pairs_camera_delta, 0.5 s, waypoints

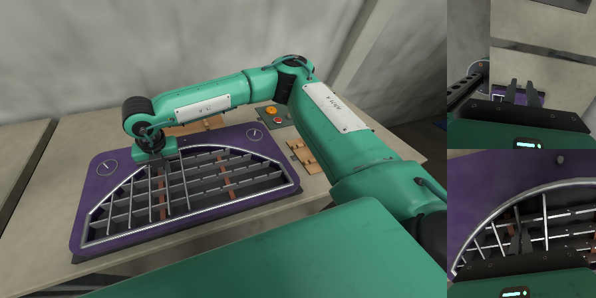R -180 67 516, 0 65 76, 96 -22 19, 3. L -565 52 261, 0 64 77, -29 -74 61, 22. Base. Head -17 50. Camera 1342, 0 -64 -77

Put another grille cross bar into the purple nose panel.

R: position x=+0 y=+6 z=+8 rotation rx=-0.1 ry=+0.1 rz=-0.2 grip=+19 | L: position x=+0 y=-1 z=+0 rotation rx=-0.3 ry=-0.1 rz=+0.2 | base forward=+0 left=+0 turn_left=+0.0
